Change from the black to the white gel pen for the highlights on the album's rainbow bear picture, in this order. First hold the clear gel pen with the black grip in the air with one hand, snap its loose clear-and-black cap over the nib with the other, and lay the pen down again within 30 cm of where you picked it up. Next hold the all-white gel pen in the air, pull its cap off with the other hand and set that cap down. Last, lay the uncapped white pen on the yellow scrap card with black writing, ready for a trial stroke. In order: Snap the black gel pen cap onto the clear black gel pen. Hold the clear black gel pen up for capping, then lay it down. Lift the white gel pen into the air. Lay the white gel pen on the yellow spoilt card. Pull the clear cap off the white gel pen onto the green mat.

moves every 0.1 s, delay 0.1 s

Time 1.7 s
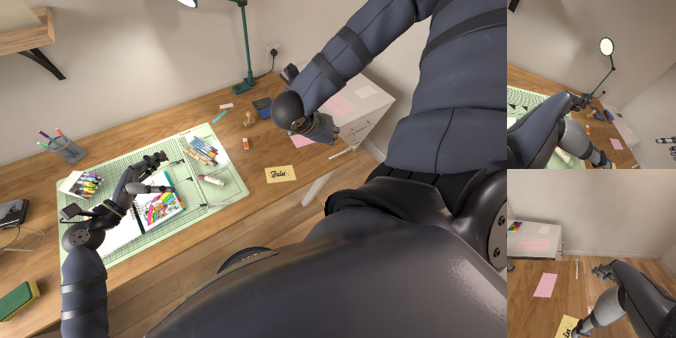C561 R542611342498592539600500506096t515488623i521606624m504606625r487607622l472604602e569511332 L439615310589518541541506409096t515512623i521394624m504394625r487393622l472396602e425627192

hold
Lm500502500
Li498500500m500519499r500511501l500502501
Li496500500m500544485r500542494l502524507
Li495500500m502555462r502564467l506554496
Lm502542456r503552448l507562468
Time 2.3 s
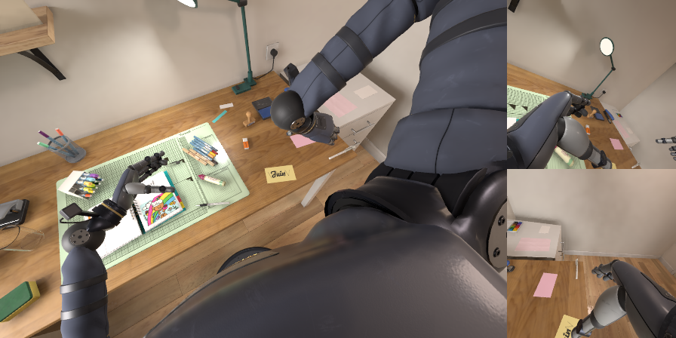C561 R542611342498592539600500506096t515488623i521606624m504606625r487607622l472604602e569511332 L439615310589518541541506409081t515512623i517394624m504438610r488436614l474422609e425627192

Li498500500m502519468r502525456l504538454
Ll502512462
Lm500501494r500500495l500500484
Lm500500496r500499495l501500495
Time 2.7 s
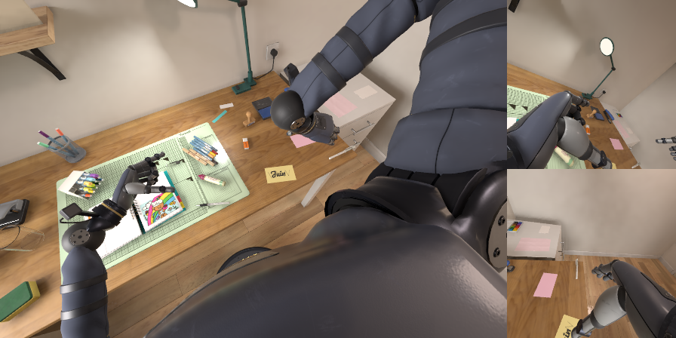C561 R542611342498592539600500506096t515488623i521606624m504606625r487607622l472604602e569511332 L439615310589518541541506409071t515512623i516395624m506457578r490461570l479461562e425627192

Rm500498500
Ri498500500m500481499r500489501l500498501 Lm500500498
Ri496500500m500456485r500458494l502476507 Ll500500499
Ri495500500m502444462r502436467l506446496
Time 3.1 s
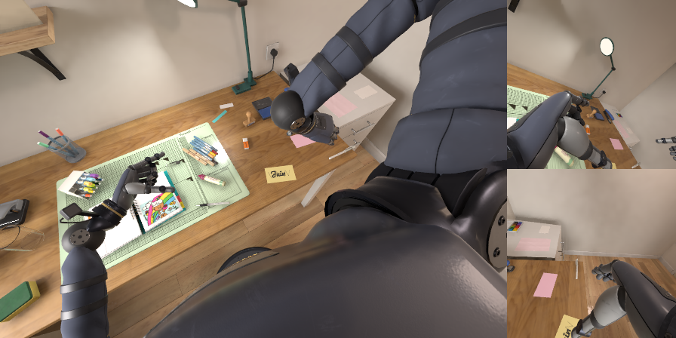C561 R542611342498592539600500506092t515488623i519606624m504585623r487591622l472598605e569511332 L439615310589518541541506409072t515512623i516395624m506457574r490460567l479461560e425627192

Rm502458456r503448447l507438468
Ri498500500m502482468r502476456l504462454
Rm501496486l502488462
Rm500499494l500500484
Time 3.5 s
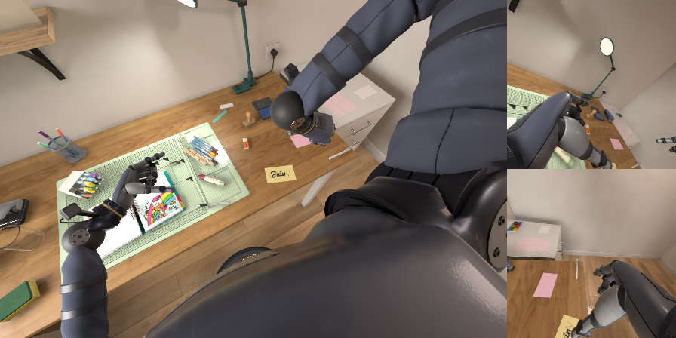C561 R542611342498592539600500506072t515488623i516605624m506544579r490540571l478539565e569511332 L439615310589518541541506409072t515512623i516395624m506457574r490460566l479461560e425627192

Rt500501500i500499500m500500496r500501495l501500494 Lt500499500i500501500
Rt500509501i500491501m500500497 L498503502500500503500t500491501i500509501
Rt500513501i500488501 L494508506499499507500t500489501i500512501
Rt500514499i499485495r500500499 L490514511499498512500t500486500i499516496
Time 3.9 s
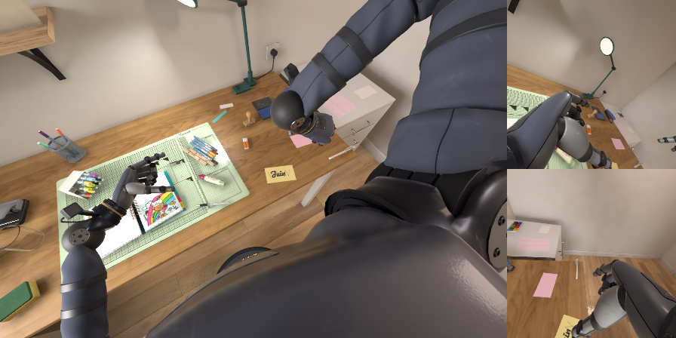C561 R542611342498592539600500506060t515496624i516597625m506544575r490541567l479539559e569511332 L438617311588522542541507409060t515505624i516403625m506457574r490460566l479461560e424627193

Rt500512493i500486489 L488518515498498516500t500488494i500514489
Rt500513486i501486483 L487521516498498518500t500487487i501514483
Rt500511485i501489488 L486521517498498519500t500488484i501511487
Rt501512489i501490494 L486522517498497519500t501490487i501510493
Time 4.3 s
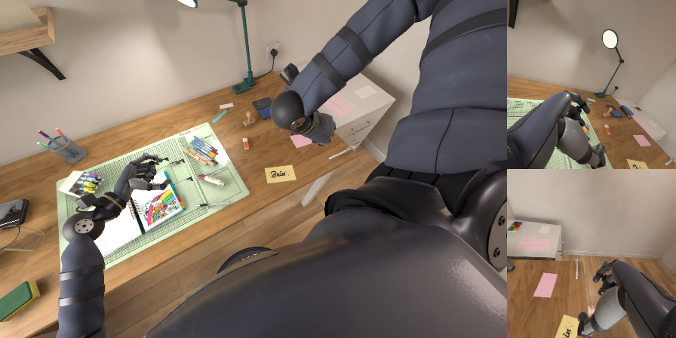C561 R542611342498592539600500506033t516513612i516578609m506544575r490540566l479539559e569511332 L432626318579544543541515410033t516488613i516422609m506457574r490460566l479461560e420626198

Rt502512494i501490498 L487522517498497519500t501491495i500499500
Ri500494499 L488522516498497519500t500493497i500503498m500500499r500500499l500500499
Rt500503499i500496500 L487522517498497519500t500496500i500504500m500499500r500499500l501500500
Ri500498500 L487523517498498519500t500497499r500499500
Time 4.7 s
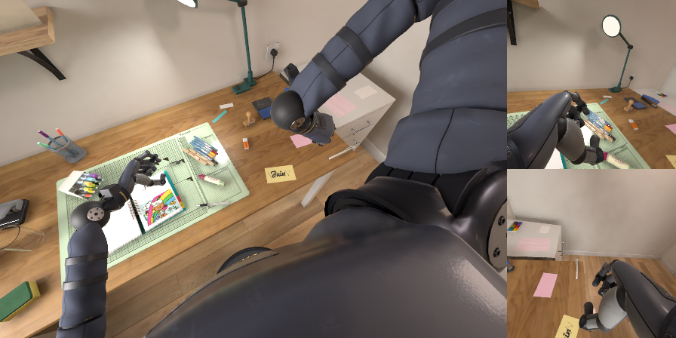C561 R542611342498592539600500506017t517524606i517569608m506544575r490540566l479539559e569511332 L426636325562565544539524411022t516479607i517427607m506457574r490460566l479461559e418626204

L487522517498498519500m500500501l500500501
Rt500503500 L487522516498497519500i500501500
Rt500501499i500497499m500500499 L488522517498497519500t500501500i500502499
Rt501506498i501493497m500500497r500500497l500501498 L488523517498497519500t500495498i501507497m500500498r500500498l500499498
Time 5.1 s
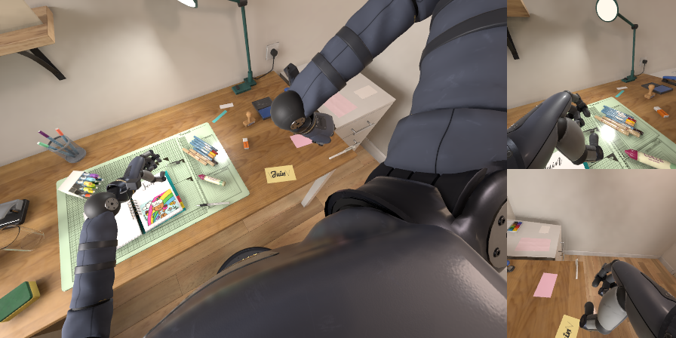C561 R542611342498592539600500506016t516525606i517567608m506544574r490540566l479539559e569511332 L420647332540581544534531411019t516477606i517430608m506456575r490459566l478461560e419626211

Rt500501500i500498500m500500499r500500499l500501500 L488523517498497519500t501499500i500499500m500500499r500501500l501500500
Rt501501501i500502501m500500501l500500501 L488523517498498520500i500498501
Rr500500501 L488523517498498519500m500500501
Rr500500501 L488524516498497519500e507500518
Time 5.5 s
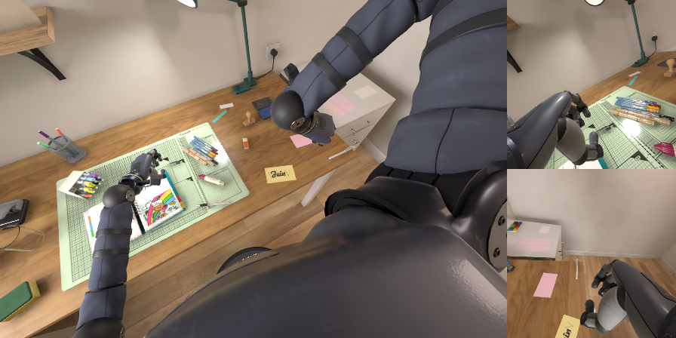C561 R542611342498592539600500506013t517526606i518566608m506544574r490540565l479539559e569511332 L413657339514590542527537411017t517476606i517430608m506456574r490460566l479461560e422627219

L489523516498497518500e508500518
L490519514498498516500
L492514510499498512500
L495508506500499507500
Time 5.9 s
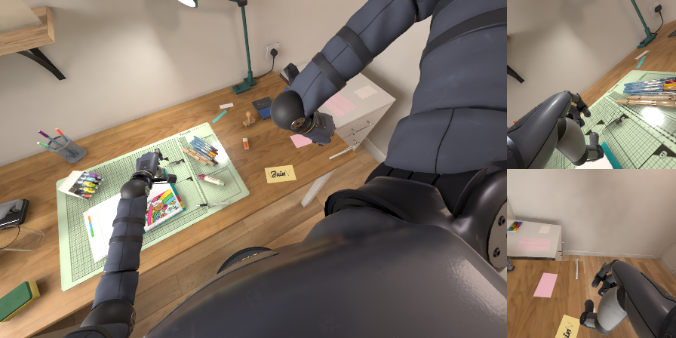C561 R542611342498592539600500506014t518526606i518567608m506544574r490540566l479539560e569511332 L408665345492592540521540411018t517476606i517430608m506456574r490460566l479461560e426627225

hold
hold
hold
hold
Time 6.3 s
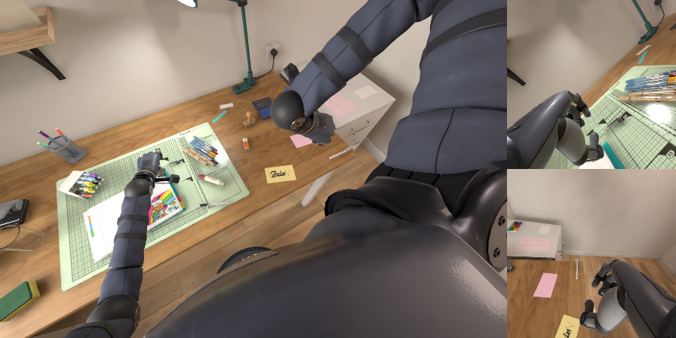C561 R542611342498592539600500506014t518526606i518567608m506544574r490540566l479539560e569511332 L408666346490591540520541411018t517476606i517430608m506456574r490460566l479461560e427627226

hold
R501502499499502501500
R502505497499504504500
R504508496498507506500e511503498
R506511494496510508500e515503496
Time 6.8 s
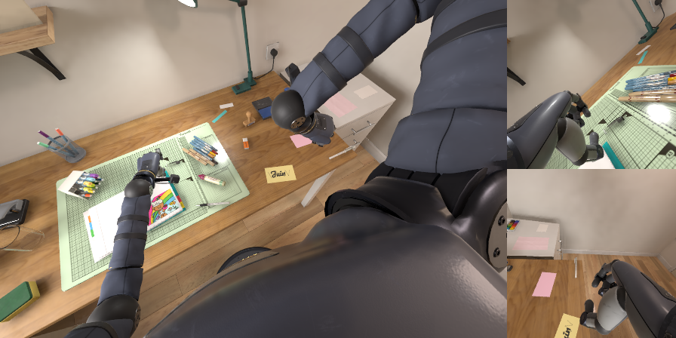C561 R543612341497592538600502503014t518526606i518567608m506544574r490540566l479539560e571512332 L408666346490591540520541411018t517476606i517430608m506456574r490460566l479461560e427627226

R506514492495514511500e520505495
R505516490495517514500e524508493
R504519488494520516500e528511492
R501521486494522518500e531515491
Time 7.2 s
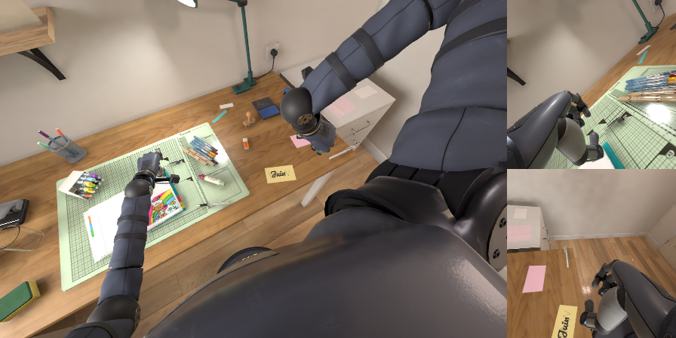C561 R545619337487594533596520479014t518526606i518567608m506544574r490540566l479539560e582516329 L408666346490591540520541411018t517476606i517430608m506456574r490460566l479461560e427627226

R498522485493525520500e534518488
R494523485492528522500e535520486
R489523485491531524500e538524483
R484521486491534526500e538528480 L500500500
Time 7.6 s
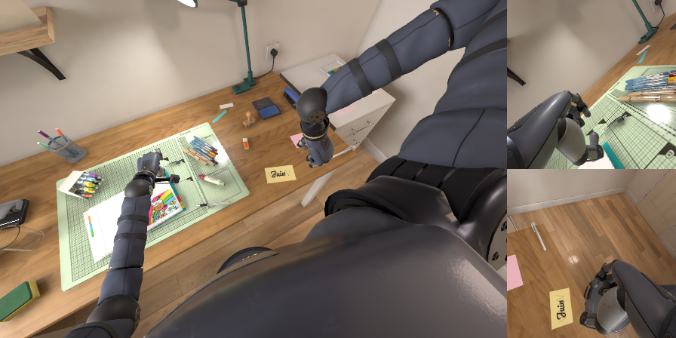C561 R542628331472591531571542443014t518526606i518567608m506544574r490540566l479539560e596524324 L408666346490591540520541411018t517476606i517430608m506456574r490460566l479461560e427627226

R480520487491536527500e536532478
R476518490490538528500e534536476
R472516494489540529500e533542473
R470513498488542530500e529545470
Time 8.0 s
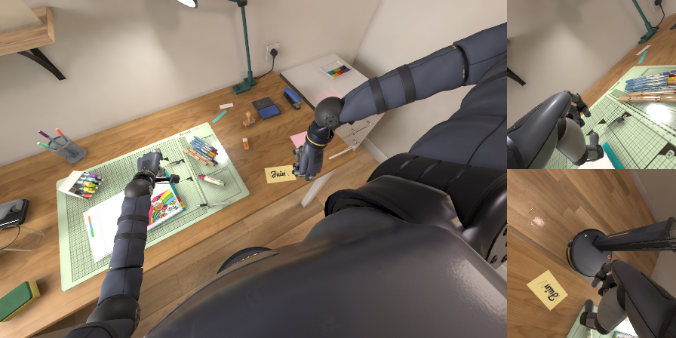C561 R533636326456581539511548413014t518526606i518567608m506544574r490540566l479539560e610539314 L408666346490591540520541411018t517476606i517430608m506456574r490460566l479461560e427627226

R469511502486543530500
R469509506485543530500
R470509509484544529500
R473509511483544529500e508556467
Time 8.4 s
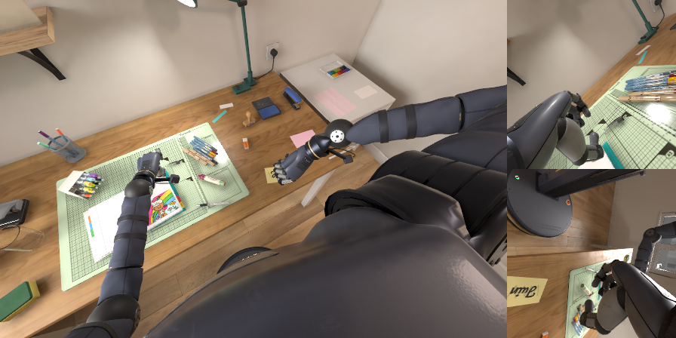C561 R521640328453572551447524418014t518526606i518567608m506544574r490540566l479539560e617555305 L408666346490591540520541411018t517476606i517430608m506456574r490460566l479461560e427627226

R475510511482543528500e502556467
R479512510481542527500e495556467
R479513508480540526500e489556467
R481517505479539524500e484554469
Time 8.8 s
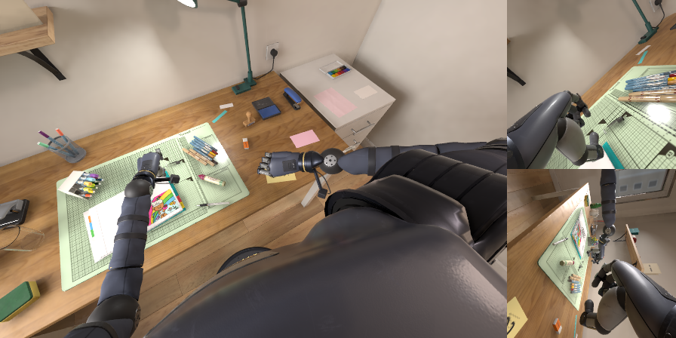C561 R510645333462570561408471475014t518526606i518567608m506544574r490540566l479539560e617584288 L408666346490591540520541411018t517476606i517430608m506456574r490460566l479461560e427627226

R481519500479537523500e479551471
R480521495479535521500e474548472
R479521491478532519500e471544475
R477521486479529518500e468540477
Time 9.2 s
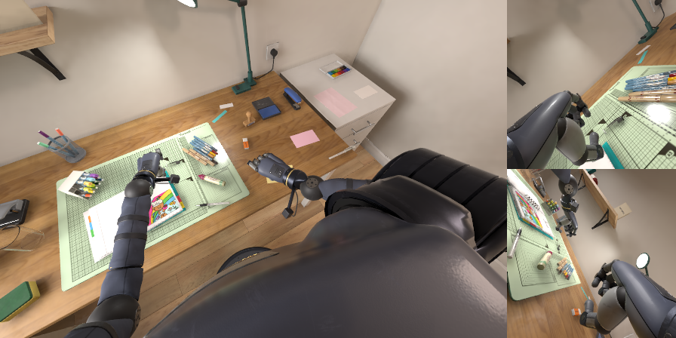C561 R503653334469576557421446530014t518526606i518567608m506544574r490540566l479539560e610600279 L408666346490591540520541411018t517476606i517430608m506456574r490460566l479461560e427627226

R476521482479526516500e467535479
R475518479480524514500e466531481
R474516477481521511500e466527483
R474513476483518509500e467523486
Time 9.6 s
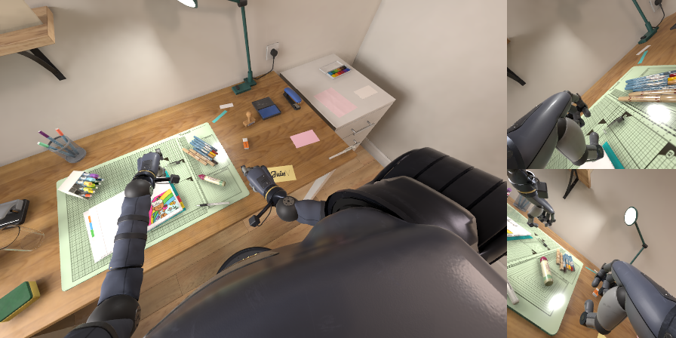C561 R494662326469585543455447572014t518526606i518567608m506544574r490540566l479539560e596615270 L408666346490591540520541411018t517476606i517430608m506456574r490460566l479461560e427627226

R475510475484516508500e469519488
R476508476486513507500e472516489
R478505478488511506500e474513491
R481503481489509504500e478510493
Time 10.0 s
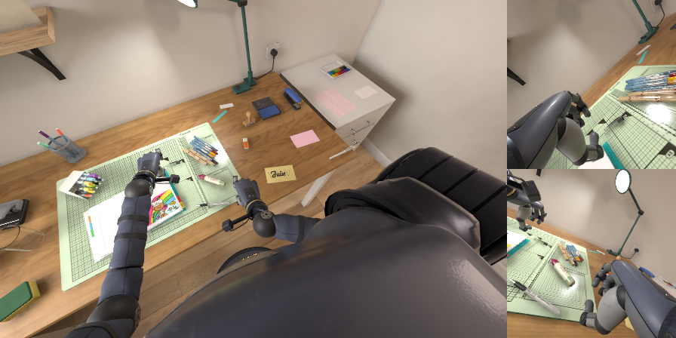C561 R481667314467590529483464592014t518526606i518567608m506544574r490540566l479539560e580625264 L408666346490591540520541411018t517476606i517430608m506456574r490460566l479461560e427627226

R485502483491507503500e482507494
R488502487493505503500e486505495
R492501491496503502500e491503497
R495500495498501501500
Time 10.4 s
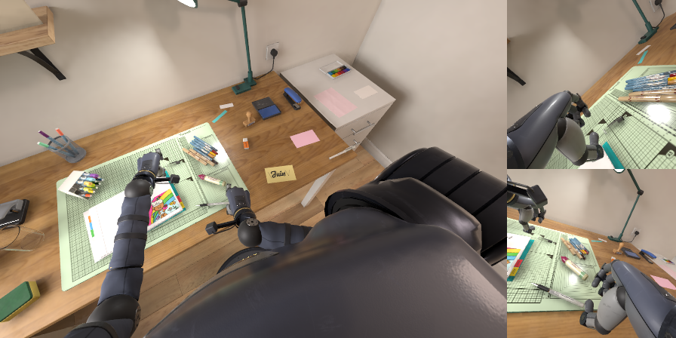C561 R476668307465591522494475596014t518526606i518567608m506544574r490540566l479539560e575627262 L408666346490591540520541411018t517476606i517430608m506456574r490460566l479461560e427627226

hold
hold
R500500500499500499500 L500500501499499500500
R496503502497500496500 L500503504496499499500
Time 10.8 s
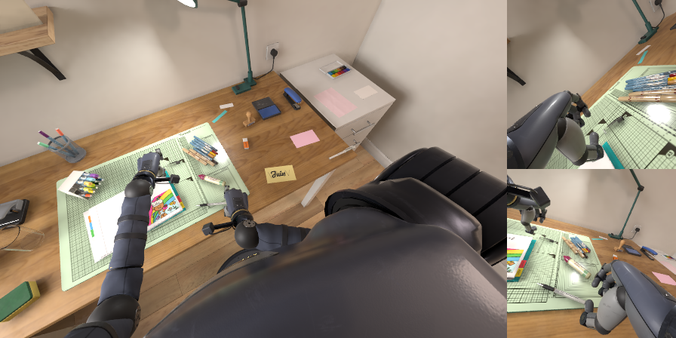C561 R474668306465591520495476597014t518526606i518567608m506544574r490540566l479539560e573628261 L408667346490591540520541411018t517476606i517430608m506456574r490460566l479461560e427627226

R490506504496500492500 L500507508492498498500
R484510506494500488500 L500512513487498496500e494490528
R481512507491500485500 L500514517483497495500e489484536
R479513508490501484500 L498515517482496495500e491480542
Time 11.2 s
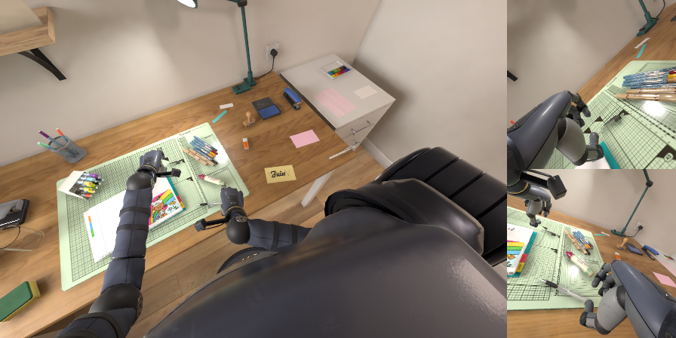C561 R470671308477596513492484598014t518526606i518567608m506544574r490540566l479539560e561631264 L408670350493596526524527407018t517476606i517430608m506457574r490460566l479461560e425623238

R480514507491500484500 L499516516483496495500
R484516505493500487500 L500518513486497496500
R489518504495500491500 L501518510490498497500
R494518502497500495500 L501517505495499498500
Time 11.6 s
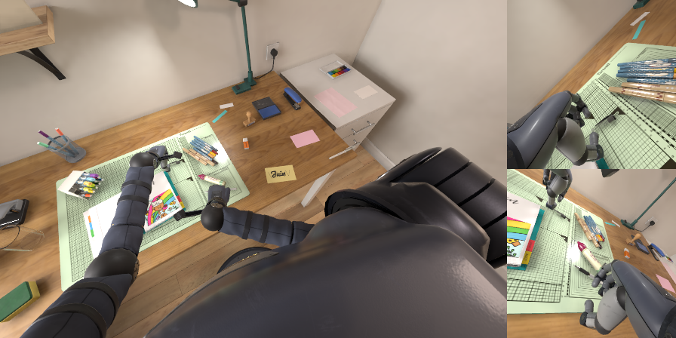C561 R463678310498600501491498600014t518526606i518567608m506544574r490540566l479539560e546632267 L408678355499600503530503405018t517476606i517430608m506457574r490460566l479461560e426614254

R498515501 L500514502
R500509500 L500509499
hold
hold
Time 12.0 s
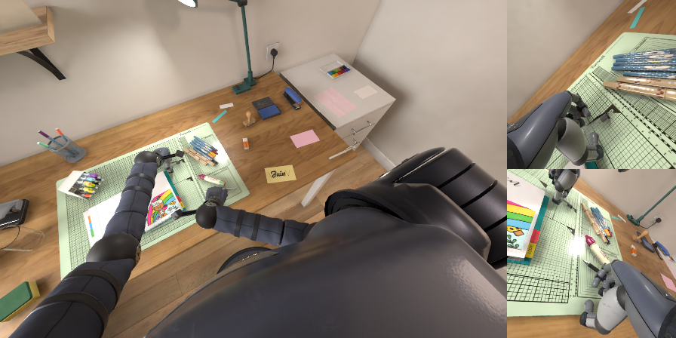C561 R462683310501600500491500600014t518526606i518567608m506544574r490540566l479539560e544632267 L408683356500600500531500405018t517476606i517430608m506457574r490460566l479461560e426612256

hold
R503489501
R507480503e507500504
R513480510e512499509
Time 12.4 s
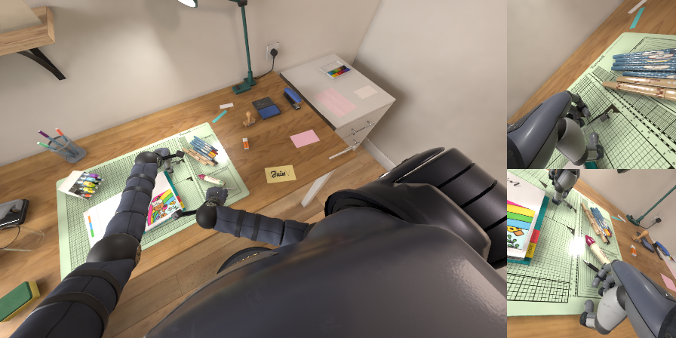C561 R463680310500600500491500600014t518526606i518567608m506544574r490540566l479539560e546632268 L408683356500600501531500405018t517476606i517430608m506457574r490460566l479461560e426612256

R517485519500499500500
R521492526e519497518
R522498528500499500500e521496521
R520503527500499500500e519496518
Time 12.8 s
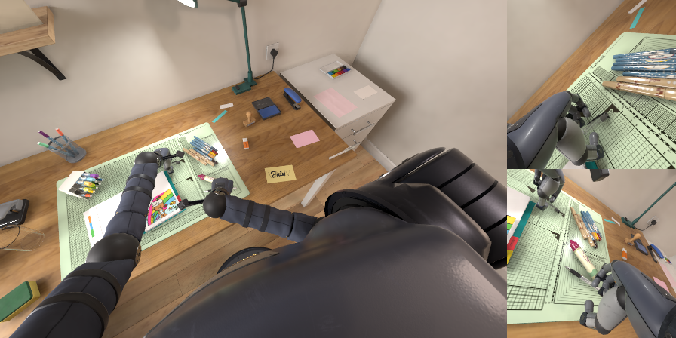C561 R471675319500600500490500599014t518526606i518567608m506544574r490540566l479539560e553631275 L408683356500600501531500405018t517476606i517430608m506457574r490460566l479461560e426612256

R517507522e515497512
R510511513
R504514505
R501514501
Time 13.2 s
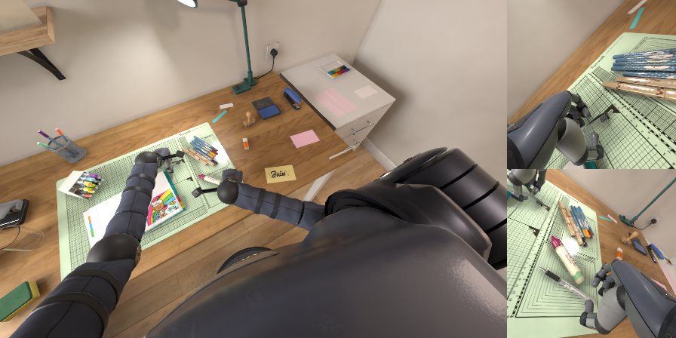C561 R476679326500600500489501599014t518526606i518567608m506544574r490540566l479539560e557630278 L408683356500600501531500405018t517476606i517430608m506457574r490460566l479461560e426612256

R501513500
R500508499
hold
hold
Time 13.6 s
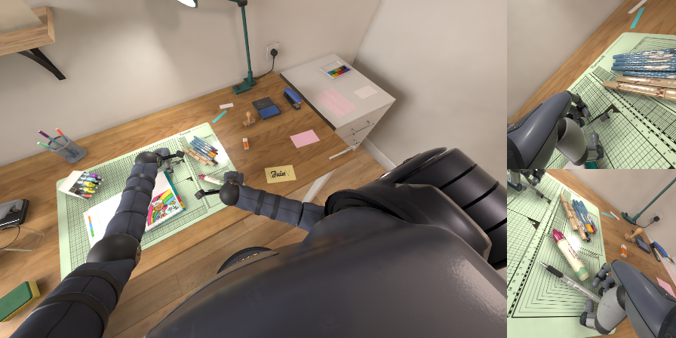C561 R477683327500600500489501599014t518526606i518567608m506544574r490540566l479539560e557630277 L408683356500600501531500405018t517476606i517430608m506457574r490460566l479461560e426612256

hold
R500501500
R500502500
R500503500
R500504500
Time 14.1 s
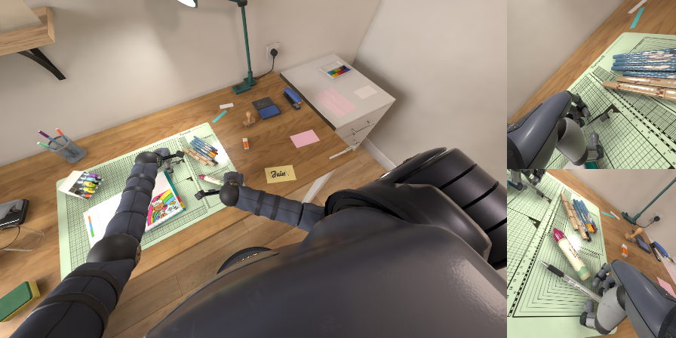C561 R477684327500600500489500599014t518526606i518567608m506544574r490540566l479539560e557630277 L408683356500600501531500405018t517476606i517430608m506457574r490460566l479461560e426612256

R500504500
R500505500
R500506500i499501501
R500500500
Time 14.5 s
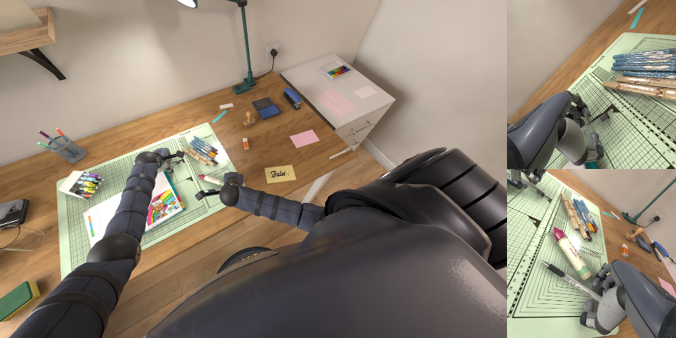C561 R476685327500600500489500599013t517527606i518566607m506544574r490540566l479539560e556630277 L408683356500600501531501405018t517476606i517430608m506457574r490460566l479461560e426612257

Rt500499501
Ri500502501
hold
Ri499502501
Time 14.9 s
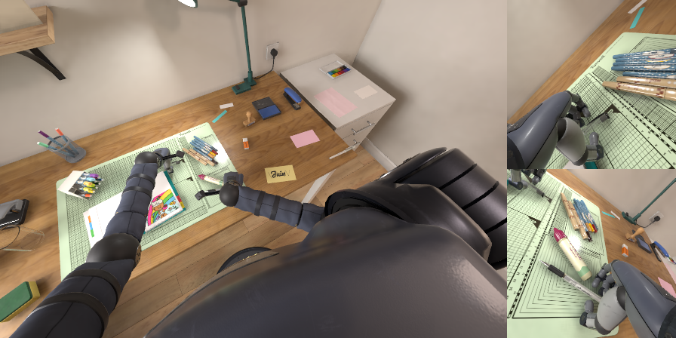C561 R477684327500600500489500599014t517526607i517567607m506544574r490540566l479539560e557630277 L408683356500600501531500405018t517476606i517430608m506457574r490460566l479461560e426612256

Ri499502501
R500500500t500505500i500496501 L500501500t500495500i500505500
R500499500500499500500 L500503500
Ri500495500 L500503500i500505500
Rt500502500i501494500 Lt500498500i501505500
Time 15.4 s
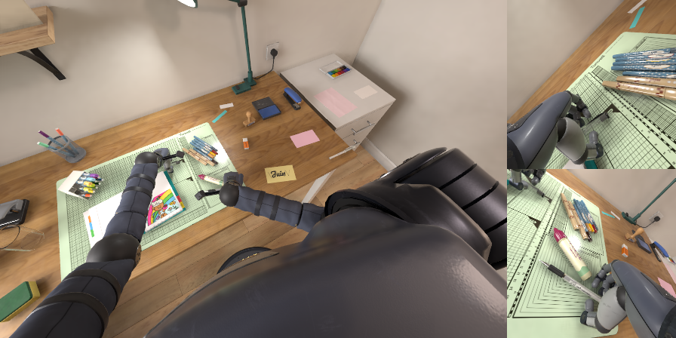C561 R477684327500600500488500599009t517530607i517564608m506544574r490540566l479539560e557630277 L408684355500600501531500405012t517472606i517434608m506457574r490460566l479461560e426612256

Ri501494500 Li501505500
Rt500502500i501495500 Lt500498500i501505500
Rt500503500i500495500 Lt500497500i500505500
Rt500503500i500495500 Lt500496500i500505500
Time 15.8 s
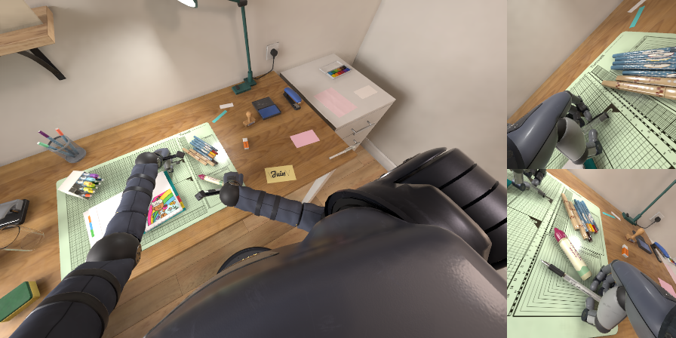C561 R477684327500600500488500599004t517532607i519558608m506544574r490540566l479539560e557630277 L408684356500600501531500405007t517470606i518440608m506457574r490460566l479461560e426612257

Rt500504500i500495500 Lt500499500i500501500
Rt500499499i500499499 Lt501495497i501506496m500500499r500499499l500500499
Rt501506496i501494496m500500499r500500499l500500499 Lt502488493i503513491m500500497r500500497l500500497
Rt502513492i503488491m500500497r500500497l501500497 Lt502483491i504517489l501500497
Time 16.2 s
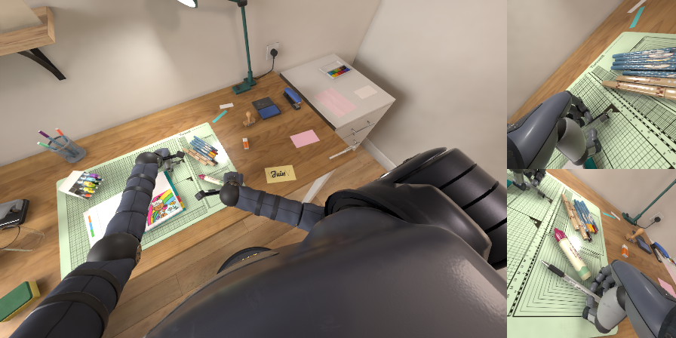C561 R477684327500600500488500599001t517533607i519555608m506544574r490540566l479539560e557630277 L408684356500600501531500405004t518468606i518442607m506457573r490460566l479461559e426612257

Rt503518490i504484489 Lt502484491i503515491m500500497r500500497
Rt502516491m500500497r500500497 Lt502481490i502515493m500500497r500500497l501499497
Rt502517491i504483489m500500497r500500497l501500497 Lt502481489m500500497
R500493499m500500497 L500494500m500500497r500500497
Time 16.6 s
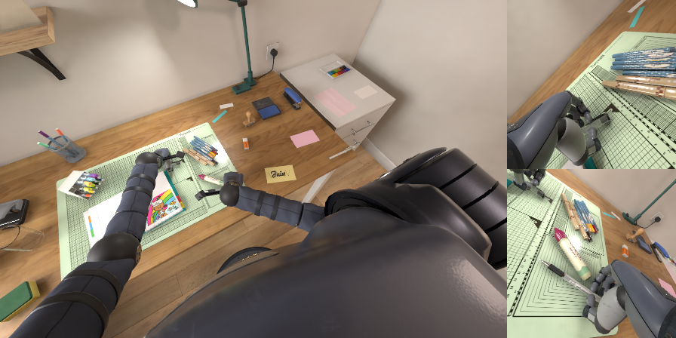C561 R477684327500600500488500599000t518536605i519555608m506544571r490540563l479539557e557630277 L408684356500600501531501405002t517467607i519444606m506457569r490460562l479461556e426612257

R501482497i504483488m500500497r500500497 L500483500m500500497r500500497l500500498
R500474496498501502500m500500497r500500497l500500498 L501472500500498499500
R497471497495504505500 L505466500501494496500m500500497r500499497l500500498
R495473498493506509500m500500497r500501497l500501498 L509468501502490494500
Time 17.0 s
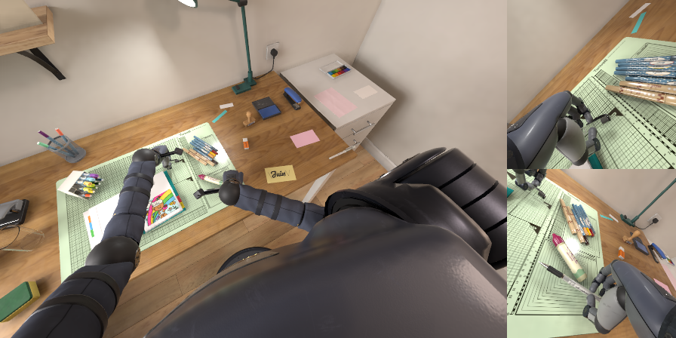C561 R477676325498600498489502599000t518536606i519554608m507544567r490540559l479539554e557630276 L408675356501600501533500406002t517467607i519444607m506456566r490460559l479460553e426614253

R493480500491507511500 L511473503502487492500
R493487502489508512500e498500499 L513479503502485491500t503481487m500499498r499499499l500499499
R493490503489508513500i504483487m500501498r500501499l500501499e498500499 L513482503503484491500e505502499
R493491502489508513500e500500501 L513483503503484491500e499501499
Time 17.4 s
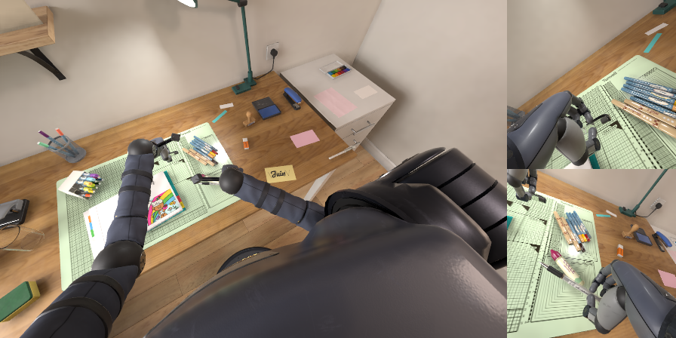C561 R473668325481597485499515599000t518536606i519554608m507544564r490541557l479540552e556630276 L414664357513599506551499414002t517467607i519444607m506456563r490459557l479460552e429616252

R492492501489508513500e503499506 L512483502502484491500r500498499l500499499e498500500
R492492502489508513500r499501499l500501499e504498507 L513483502502485491500e500499501
R493493503489508513500e502499501 L514483503503485491500e500499501
R493493503490508513500 L514484503503485491500e500499502
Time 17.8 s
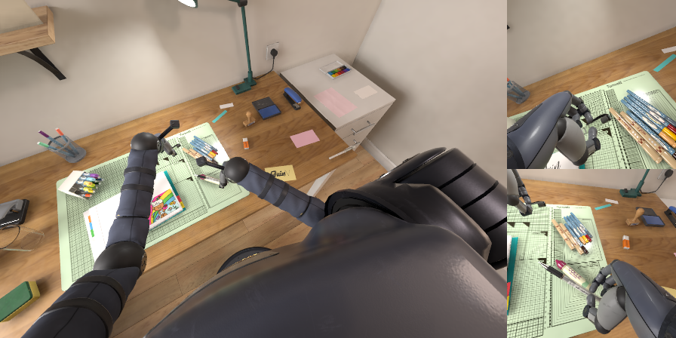C561 R469665326461588474506531595000t518536606i519554608m507545563r490542556l478541551e557630277 L419657358523596514569494428002t517467607i519444607m506455563r490457556l478458551e429616252

R493493502490508513500e500501497 L513484502502485491500e500499503
R493493501489508513500e504499503 L513483502502485490500e500498503
R493493501489508513500e505498503 L513483502503484490500e500497503
R493493501489508512500e501500498 L514484502503485491500e501497504
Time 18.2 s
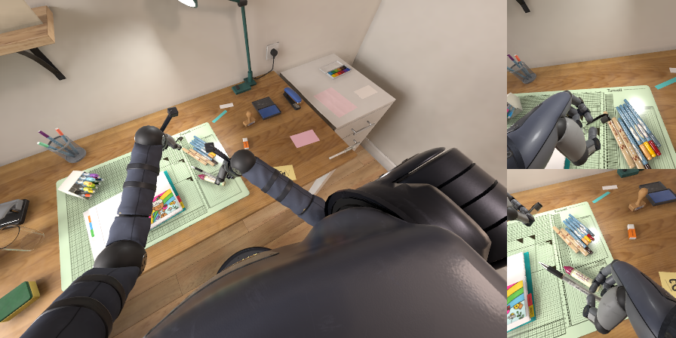C561 R466661326444576467509545589000t518536606i519554608m507545563r490542556l478542551e558630277 L425651359531592523581487443002t517467607i519444607m506455563r490457556l478458551e429615253

R493494501489508512500e498502493 L514484502502485491500e501497505
R492494501490508513500e500501494 L514484502502485491500e501496506
R492493501490508513500e505499499 L514484502503485491500e501496506
R492493501489508513500e505499500 L514484502503485491500e501496506
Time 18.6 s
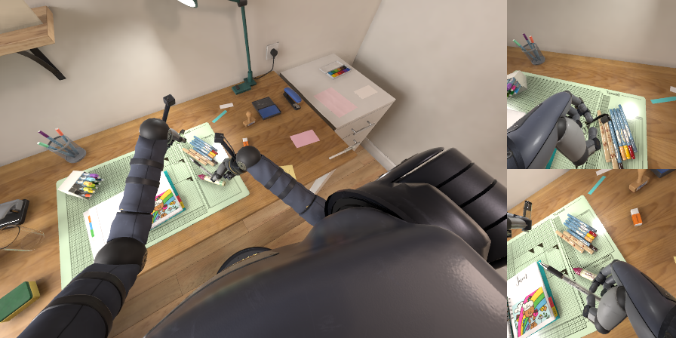C561 R461658326425556464509562578000t518536606i519554608m507545563r490542556l478542551e559630275 L432643361537586536590477464002t517467607i519444607m506455563r490457556l478458551e429614256

R492494501489508513500e501501495 L514483502503484490500t503481486i503514493e501495507
R492494501489508513500e500501493 L514484502502484490500e502495508
R492494500489508513500e503500497 L514484502502485491500e502494508
R492494500490508512500e504500498 L515485501503485491500e502495507
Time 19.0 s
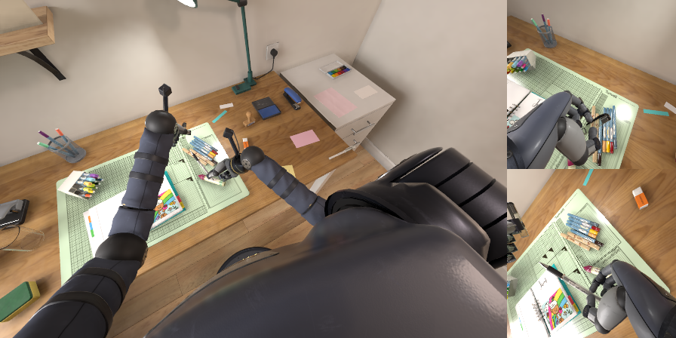C561 R457654327412535467505575566000t518536606i519554608m507545563r490542556l478542551e559630274 L438636362538579548592465485002t518467607i519443607m506455563r490457556l478458551e430612258

R492494500490508512500e503500497 L516487498503485491500e502497505
R493495500491507511500e503500498 L514493493502489493500e499500500
R495496500494505508500e504499500 L511500488501494496500e493502494
R497498499496503505500e504499501 L506506487500497498500e491503493
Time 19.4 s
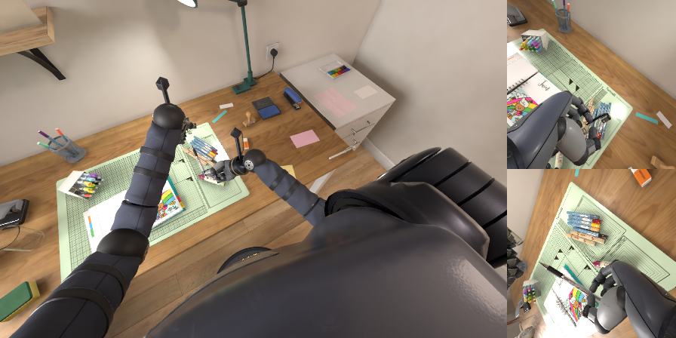C561 R453651327405515473498584554000t518536606i519554608m507545563r490542556l478542551e560630273 L444631361537573558589455500002t518467607i519443607m506455563r490457556l478458551e429611258

hold
hold
L501500500
hold
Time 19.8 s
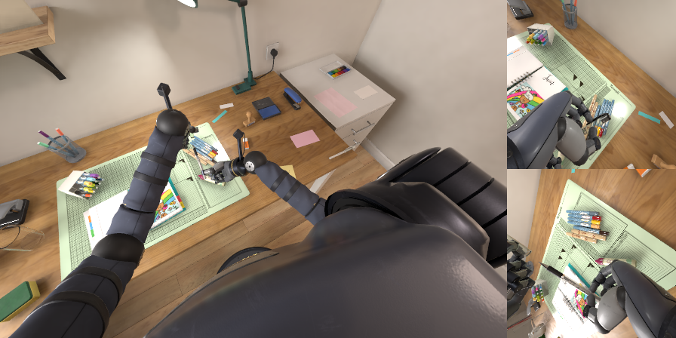C561 R453651327404512475497585552000t518536606i519554608m507545563r490542556l478542551e561630273 L445633358536572559589454502002t518467607i519443607m506455563r490457556l478458551e428612257

R500500500 L499501498500499499500
L497502497500496497500
L496503496500494496500
L496503496501494497500
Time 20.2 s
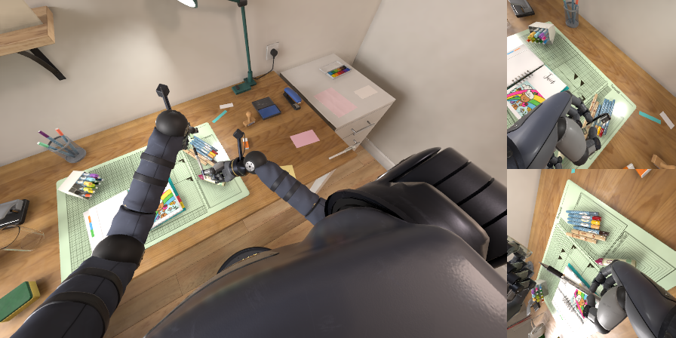C561 R453651327404512475497585552000t518536606i519554608m507545563r490542556l478542551e561630273 L444633358536572560588452504002t518467607i519443607m506455563r490457556l478458551e428612257

L498503495501495498500
L500504494
Rt502516491i504482486r500501500 L502504493
L503504493
